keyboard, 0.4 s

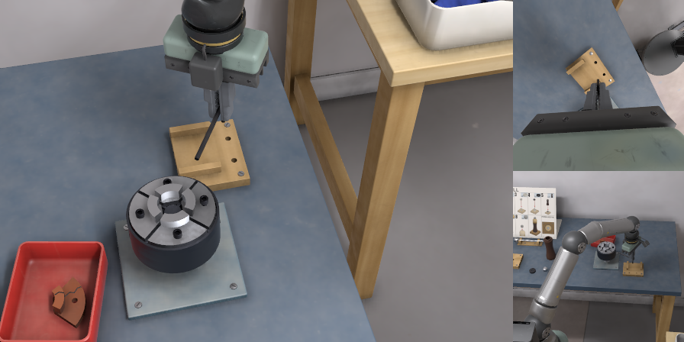R -40 661 653, 2 100 4, 95 -1 -30, 4. Camera 768, 1 77 64, 100 -1 0

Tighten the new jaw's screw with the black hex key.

> a4 r47 s72 k2 q38 x4
